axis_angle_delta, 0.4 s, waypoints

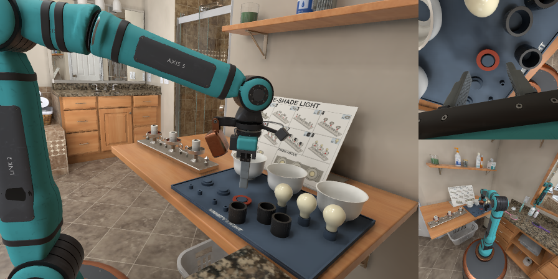R 565 -53 885, 0 0 -100, -44 -90 0, 61. Base. Camera 299 -630 1156, 26 93 -26, 96 -26 5

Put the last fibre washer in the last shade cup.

position: 0.0 0.0 -5.8
base: 0.0 0.0 0.0
